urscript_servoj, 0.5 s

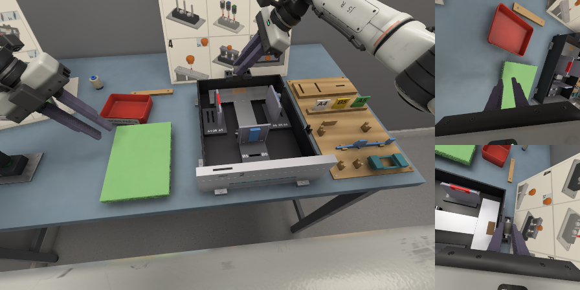R joints 81 24 -71 48 -82 74 -75, 672 -127 79, 19 50 -84, 97 2 22, 22. L joints 68 62 -60 102 -78 86 58, 454 241 84, 1 -43 -90, 35 -84 40, 24. Torso joints 343. Base. Head -6 56. Camera 141 -7 444, 56 -5 -83, -10 -100 0
servoj([1.4138, 0.4147, -1.2329, 0.8302, -1.4366, 1.2970, -1.3091]) # right
rq_move(211) # right
servoj([1.1840, 1.0875, -1.0527, 1.7748, -1.3636, 1.4999, 1.0131]) # left
rq_move(207) # left
set_torso([0.343])
set_base([0.000, 0.000, 0.0000])
set_head([-0.0984, 0.9778])

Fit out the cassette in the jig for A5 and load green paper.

servoj([1.3938, 0.4109, -1.2343, 0.8159, -1.4381, 1.2799, -1.3291]) # right
rq_move(255) # right
set_base([0.000, 0.000, -0.0001])
